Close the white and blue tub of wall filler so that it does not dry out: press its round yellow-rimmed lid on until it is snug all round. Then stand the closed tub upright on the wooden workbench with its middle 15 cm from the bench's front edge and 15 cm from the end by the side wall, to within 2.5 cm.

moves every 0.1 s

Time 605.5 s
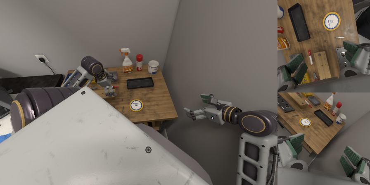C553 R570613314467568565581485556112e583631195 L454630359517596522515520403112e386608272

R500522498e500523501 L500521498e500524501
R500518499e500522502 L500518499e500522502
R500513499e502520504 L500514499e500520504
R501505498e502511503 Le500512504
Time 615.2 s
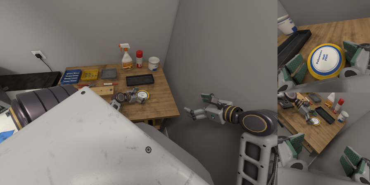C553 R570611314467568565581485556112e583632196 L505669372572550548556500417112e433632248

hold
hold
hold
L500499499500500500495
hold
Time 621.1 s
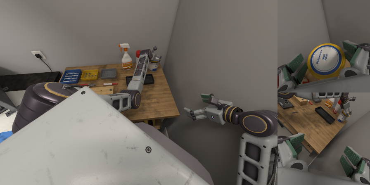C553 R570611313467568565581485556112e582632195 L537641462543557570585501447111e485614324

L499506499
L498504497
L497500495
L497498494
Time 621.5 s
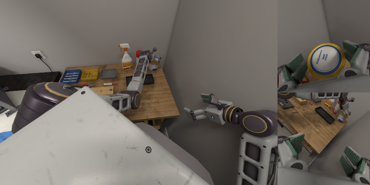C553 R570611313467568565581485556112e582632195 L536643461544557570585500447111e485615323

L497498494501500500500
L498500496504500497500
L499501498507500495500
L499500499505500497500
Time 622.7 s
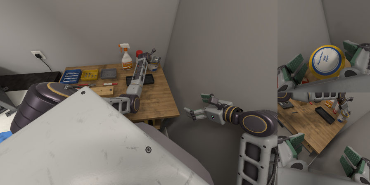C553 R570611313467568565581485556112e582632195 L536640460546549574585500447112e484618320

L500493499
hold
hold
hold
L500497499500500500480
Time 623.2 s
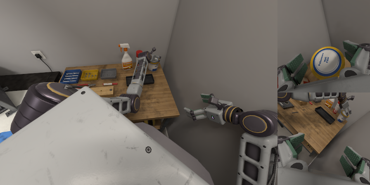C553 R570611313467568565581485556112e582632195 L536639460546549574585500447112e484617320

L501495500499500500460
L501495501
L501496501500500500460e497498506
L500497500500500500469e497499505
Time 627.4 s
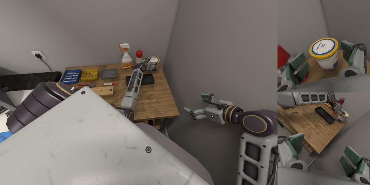C553 R570611314467568565581485556112e582632195 L528647448550535579585500447107e475629305

L498527497501500499505
L499522498
L500516498
L500507498
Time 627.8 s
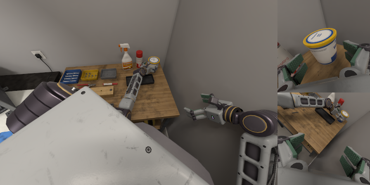C553 R570611314467568565581485556112e582632195 L528657448550534580585500447112e472630305

L499502498
hold
hold
hold
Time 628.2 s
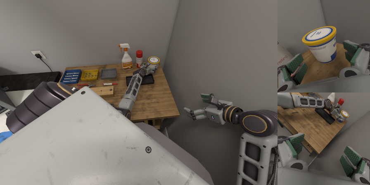C553 R570611314467568565581485556112e582632195 L528658448550534579585500447112e471630305

L504499504
L507501510
L510503515e501490523
L512504518
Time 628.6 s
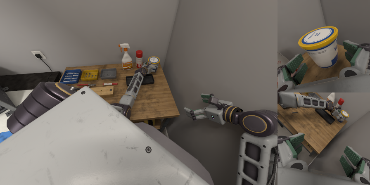C553 R570611314467568565581485556112e582632195 L531660453550534579585500447112e472628310

L510503518
L510501515
L509501513
L509501511
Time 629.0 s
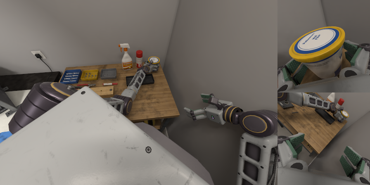C553 R570611313467568565581485556112e582632195 L536662460550534580585500447112e473622320

L506500509
L505499506
L502498503
hold
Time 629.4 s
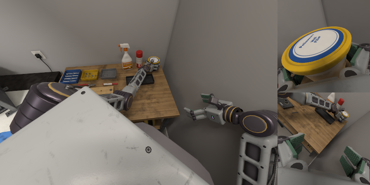C553 R570611313467568565581485556112e582632195 L537663463550534580585500447112e474618325

hold
L500497498500500500489
hold
hold
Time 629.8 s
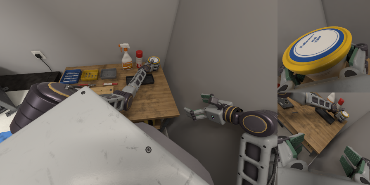C553 R570611313467568565581485556112e582632195 L537663463550534580585500447105e474618325

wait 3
L500496498
L500489496
L498480495
L496473496
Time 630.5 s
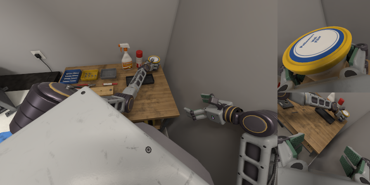C553 R570611313467568565581485556112e582632195 L537659461550535579585500447105e475619322

L496474495
L498481496
L500489498
hold
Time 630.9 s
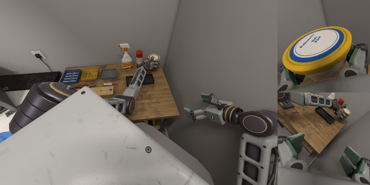C553 R569611313467568565581485556112e582632195 L536654461550535579585500447105e477621319

hold
hold
hold
hold
L499494498
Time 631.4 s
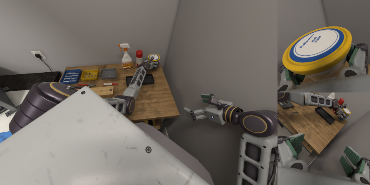C553 R569611313467568565581485556112e582632195 L536654461550535579585500447105e477621319

hold
hold
hold
L500492487501501500500
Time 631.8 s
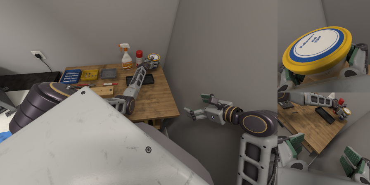C553 R569611313467568565581485556112e582632195 L536653461550534579585500447105e477621319

L500488474501502500500e497513480
L498487462500503500500e493518470
L497486456500505500500e491519466
L495489451500507500500
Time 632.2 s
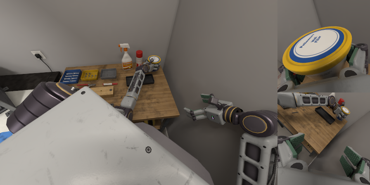C553 R569611313467568565581485556112e582632195 L535649444555535576581500442105e474629306

L493493447501509500500
L492496445501510499500
L492498445500510499500e469513466
L495498445500510500500
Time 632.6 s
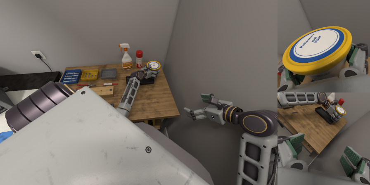C553 R570611313467568565581485556112e582632195 L531648421565535568572500431105e463636288

L497498445500509500500
L501497444500508500500
L503497444501507500500
L506498444501507500500e482499463
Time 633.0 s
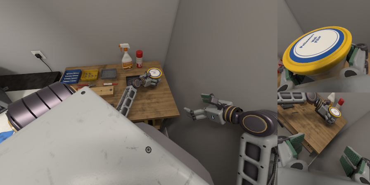C553 R570611314467568565581485556112e582632195 L531648397572535560564501423105e454638271

L507498445500507499500e483497464
L509498445499506499500e486495464
L509499445500506500500e487493465
L509504449500506500500e487492468
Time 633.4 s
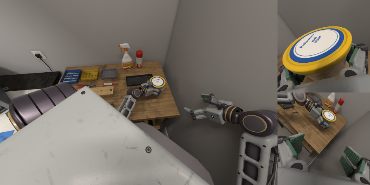C553 R570611314467568565581485556112e582632196 L535649374577535554557500418105e447636254

L507511456500505500500e486492474
L504520468e486494483
L502527480
L500525490
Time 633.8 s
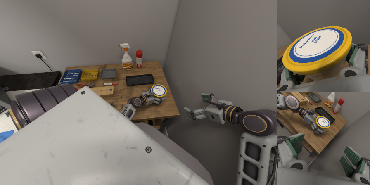C553 R570611314467568565581485556112e582632196 L537659362579535551555500416105e441633246

L500515495
L499507498
L499503498
hold
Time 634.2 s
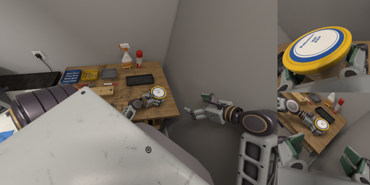C553 R570611314467568565581485556112e582632196 L537663362579535551555500416105e440633247

L499501498
hold
hold
L499502499500500500510
hold
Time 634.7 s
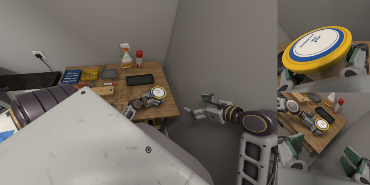C553 R570611314467568565581485556112e582632196 L537663362579535551555499416110e440633247

hold
hold
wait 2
L498498498
L494497496
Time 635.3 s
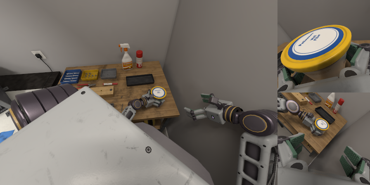C553 R570611314467568565581485556112e582632196 L537663362579535551555500416112e439633247

L489496493
L484494489
L480492486
L475489483
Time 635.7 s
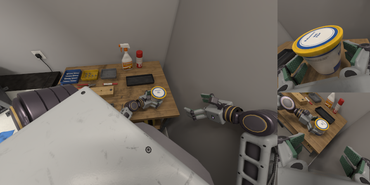C553 R570611314467568565581485556112e582632196 L530661357579535551555500416112e433630242

L471486481
L469483479
L470482480
L476485484
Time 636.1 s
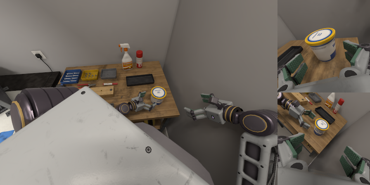C553 R570611314467568565581485556112e583632196 L517655349579535551555500416112e422622233

L484490489
L492494495
hold
hold
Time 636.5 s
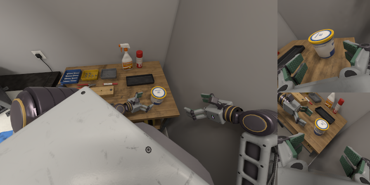C553 R570611314467568565581485556112e583632196 L513652346579535551555499416112e418618231

hold
hold
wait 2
L499500499
L499501500
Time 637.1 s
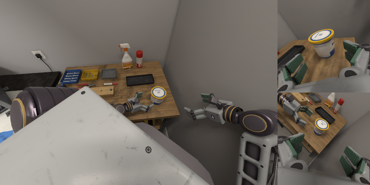C553 R570611314467568565581485556112e583632196 L513652346579535551555499416112e418618231

hold
hold
hold
hold
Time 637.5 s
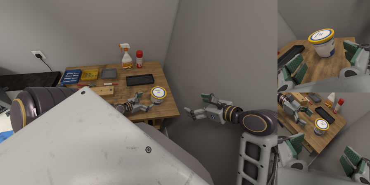C553 R570611314467568565581485556112e583632196 L513653347579535551555499416112e417619231

hold
hold
hold
hold
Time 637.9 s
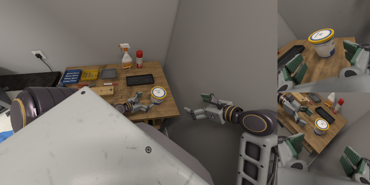C553 R570611314467568565581485556112e583632196 L513653347579535551555499416112e417619231

done
